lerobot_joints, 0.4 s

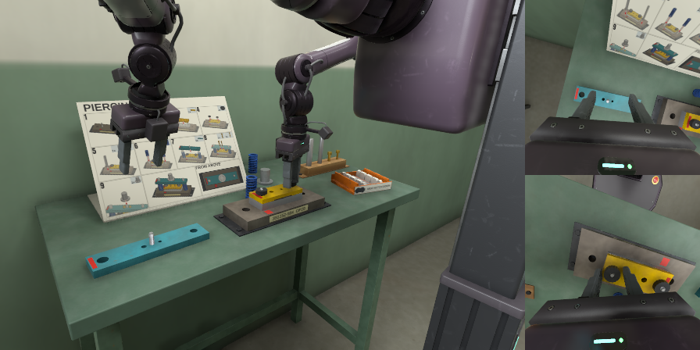R joints 84 19 -106 106 -74 -11 160, 369 -30 77, 0 0 -100, -29 96 0, 38. L joints 116 84 -123 125 -67 -16 -49, 437 347 183, 35 2 -94, 7 -100 1, 60. Torso joints 828. Base. Camera -177 614 391, 67 -66 -34, -69 -72 4
{"right_j1.pos": 83.6, "right_j2.pos": 19.2, "right_j3.pos": -105.9, "right_j4.pos": 106.1, "right_j5.pos": -74.5, "right_j6.pos": -10.7, "right_j7.pos": 159.5, "right_grip.pos": 34, "left_j1.pos": 116.2, "left_j2.pos": 84.2, "left_j3.pos": -123.2, "left_j4.pos": 124.7, "left_j5.pos": -67.3, "left_j6.pos": -15.5, "left_j7.pos": -48.8, "left_grip.pos": 54, "t1.pos": 827.9, "forward.pos": 0.0, "left.pos": 0.0, "turn_left.pos": 0.0}

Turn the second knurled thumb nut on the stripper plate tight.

{"right_j1.pos": 87.0, "right_j2.pos": 18.1, "right_j3.pos": -109.8, "right_j4.pos": 106.7, "right_j5.pos": -71.0, "right_j6.pos": -8.6, "right_j7.pos": 131.8, "right_grip.pos": 34, "left_j1.pos": 116.2, "left_j2.pos": 84.2, "left_j3.pos": -123.2, "left_j4.pos": 124.7, "left_j5.pos": -67.2, "left_j6.pos": -15.5, "left_j7.pos": -48.9, "left_grip.pos": 54, "t1.pos": 828.1, "forward.pos": 0.0, "left.pos": 0.0, "turn_left.pos": 0.0}
